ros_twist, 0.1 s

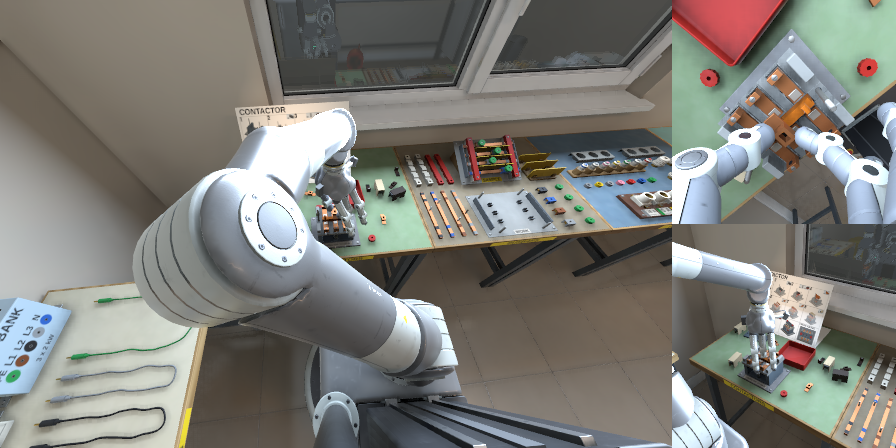R 456 130 129, 0 -1 -100, -71 -71 1, 19, tips 0 -21 176, 30 96 176, 0 21 178, -30 95 176. Base. Head -3 56. Camera 11 153 702, 56 -3 -83, -6 -100 0

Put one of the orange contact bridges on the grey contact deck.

twist: {linear: {x: -0.009, y: 0.010, z: -0.003}, angular: {x: 0.00, y: 0.09, z: 0.17}}
gripper: {position: 0.004}
thumb: {thumb_x: 0.000, thumb_y: 0.000, thumb_z: 0.000}
index: {index_x: 0.000, index_y: 0.023, index_z: -0.020}
middle: {middle_x: 0.000, middle_y: 0.000, middle_z: 0.000}
ring: {ring_x: 0.000, ring_y: 0.022, ring_z: -0.020}
cmd_vel: {linear: {x: 0.000, y: 0.000}, angular: {z: 0.00}}
head: {pan: 0.00, tilt: 0.00}
